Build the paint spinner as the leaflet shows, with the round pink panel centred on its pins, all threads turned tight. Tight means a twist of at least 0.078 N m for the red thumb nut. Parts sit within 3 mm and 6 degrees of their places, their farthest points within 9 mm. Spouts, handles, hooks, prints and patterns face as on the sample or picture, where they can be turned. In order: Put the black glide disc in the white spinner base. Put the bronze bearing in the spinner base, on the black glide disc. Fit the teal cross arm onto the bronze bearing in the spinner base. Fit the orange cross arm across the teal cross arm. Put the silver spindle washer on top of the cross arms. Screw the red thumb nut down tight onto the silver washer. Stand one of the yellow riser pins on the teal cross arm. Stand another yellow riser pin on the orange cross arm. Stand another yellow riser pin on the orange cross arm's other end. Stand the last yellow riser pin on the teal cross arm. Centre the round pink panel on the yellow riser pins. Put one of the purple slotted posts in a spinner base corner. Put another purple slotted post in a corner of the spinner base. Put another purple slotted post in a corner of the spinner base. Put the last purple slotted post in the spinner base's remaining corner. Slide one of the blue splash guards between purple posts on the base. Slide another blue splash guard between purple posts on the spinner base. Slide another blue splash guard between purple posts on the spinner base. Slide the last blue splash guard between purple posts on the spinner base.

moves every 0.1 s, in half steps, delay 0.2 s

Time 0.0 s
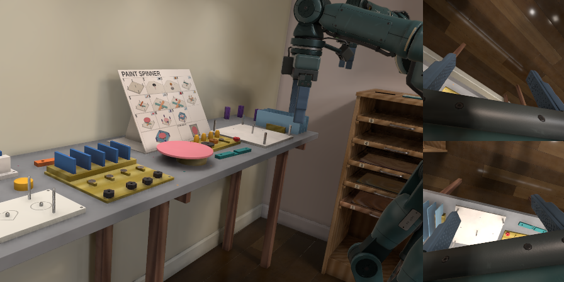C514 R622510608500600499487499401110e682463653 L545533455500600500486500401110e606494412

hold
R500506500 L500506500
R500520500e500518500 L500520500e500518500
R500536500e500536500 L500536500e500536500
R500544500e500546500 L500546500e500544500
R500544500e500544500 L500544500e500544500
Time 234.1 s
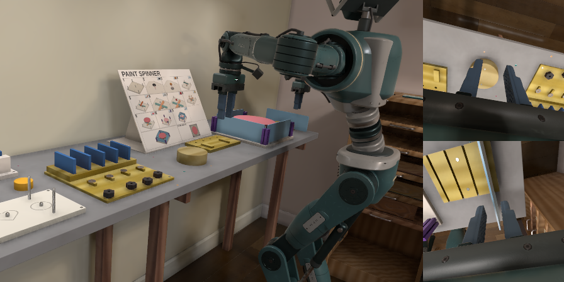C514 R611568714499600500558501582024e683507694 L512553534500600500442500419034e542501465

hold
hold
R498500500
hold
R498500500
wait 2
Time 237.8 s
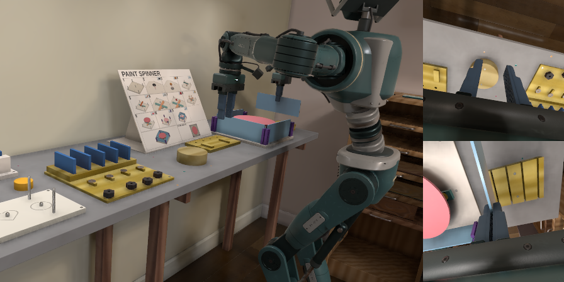C514 R580559696500600501559500581002e654511702 L512553534500600500442500419034e542501465

R459514454
R479522476
R493516491
hold
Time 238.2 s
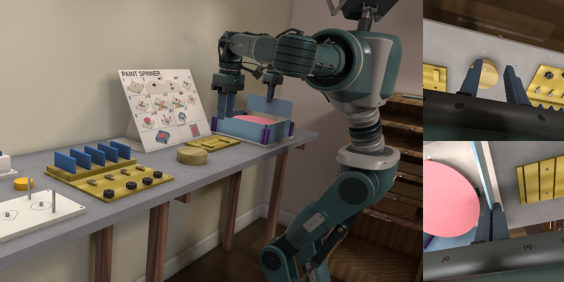C514 R570562685500600501559500581002e644513702 L512553534500600500442500419034e542501465

hold
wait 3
R502500502
hold
hold
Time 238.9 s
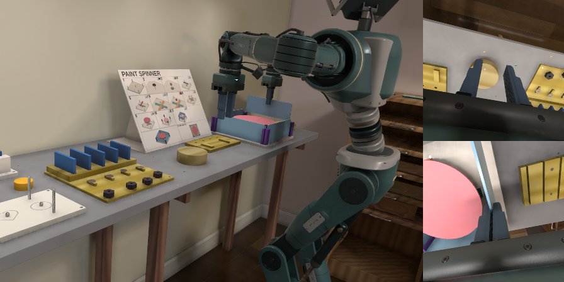C514 R570562685500600500559500581002e644514702 L512553534500600500442500419034e542501465

hold
R500500500500498498500
R500502500500496498500
R498506500
R500510500
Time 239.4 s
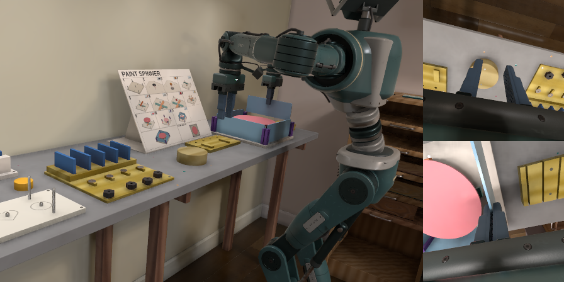C514 R570562685500600500558500581002e643514701 L512553534500600500442500419034e542501465

R500512500
R500512500
R500508500
hold
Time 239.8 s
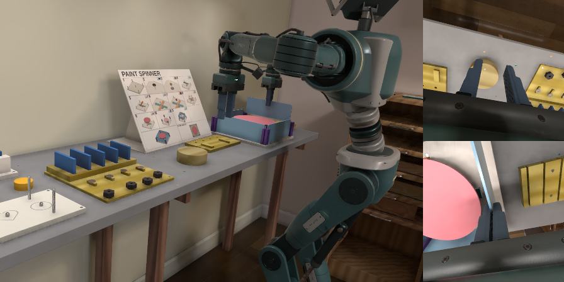C514 R570564685500600500557499582002e643515701 L512553534500600500442500419034e542501465

hold
R500512500
R500526500
R500538500
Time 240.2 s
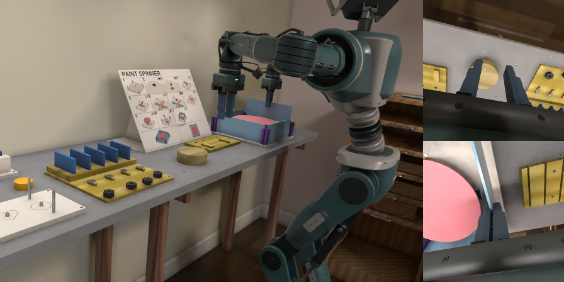C514 R570565685500600500557499582002e643515701 L512553534500600500442500419034e542501465

R500542500
R500542500
R500538500
R500530500
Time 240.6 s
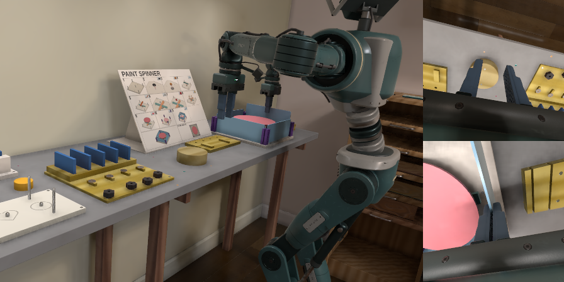C514 R570574685500600500557499582002e644518701 L512553534500600500442500419034e542501465

R500522500
hold
R502506500
hold
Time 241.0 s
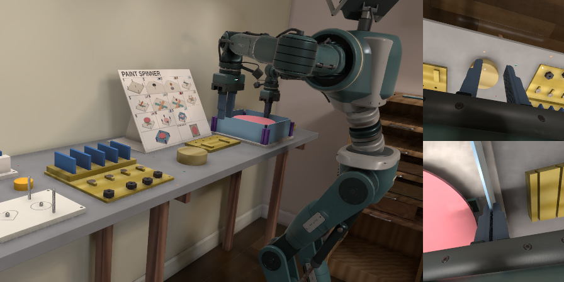C514 R570579685500600501557499582002e644520700 L512553534500600501442500419034e542501465

hold
R502504500498500500511
R502500500
R500500500500500498500
R500496500
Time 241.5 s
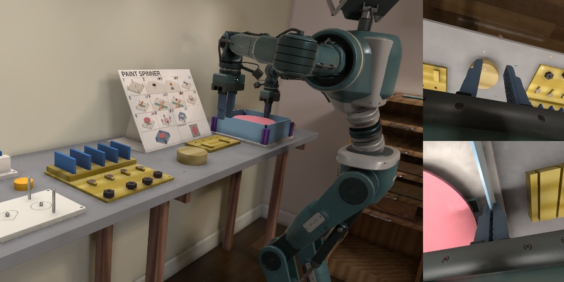C514 R570579685500600500557500582011e644520700 L512553534500600500442500419034e542501465

R500482500
R502462500
R514436500
R532422502
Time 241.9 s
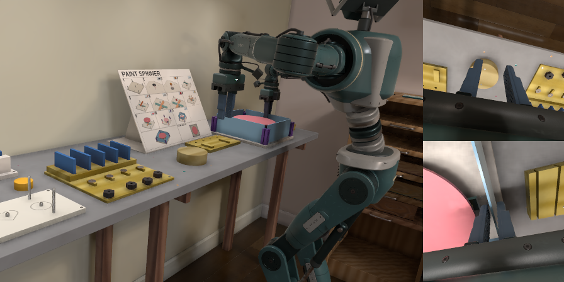C514 R570575685501600500557500582013e644519701 L512553534500600500442500419034e542501465

R559428505
R581444507
R593460507500500500500
R597470507
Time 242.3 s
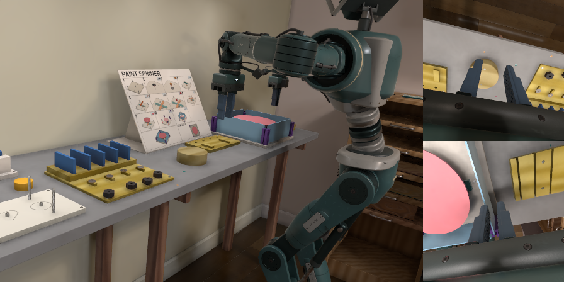C514 R582560686500600500558500582013e655512701 L512553534500600500442500419034e542501465

R599478507
R602484509
R604488508
R597492507500500500500
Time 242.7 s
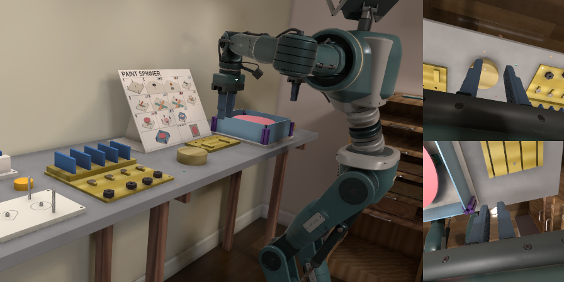C514 R604555688500600500558500582013e679506696 L512553534500600501442500419034e542501465

R575494506
R551498504
R524500501
hold
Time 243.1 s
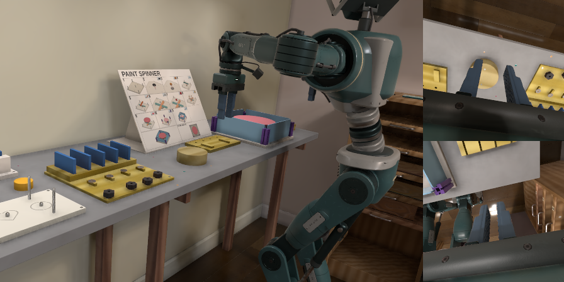C514 R621553689499600500558501582013e696500685 L512553534500600501442500419034e542501465

R500500500
hold
hold
hold
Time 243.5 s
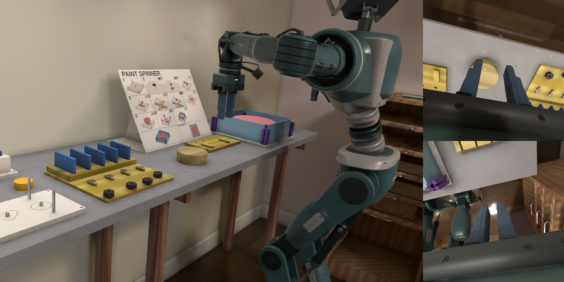C514 R622553689499600500558501582013e697499685 L512553534500600500442500419034e542501465

hold
hold
hold
hold
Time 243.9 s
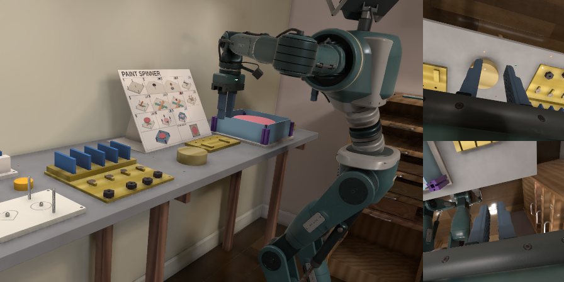C514 R622553689499600500558501582013e697500685 L512553534500600500442500419034e542501465

done
